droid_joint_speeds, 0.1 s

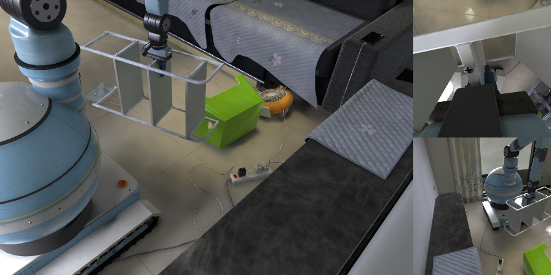R joints -5 57 -2 128 -12 -4 -2, 606 22 567, -1 -1 -100, 30 -95 1, 15. Camera -198 -981 1384, 55 49 -68, 69 -72 4

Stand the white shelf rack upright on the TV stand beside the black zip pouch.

[0.19, -0.37, -0.06, 0.05, -0.17, 0.24, -0.18, 1.00]
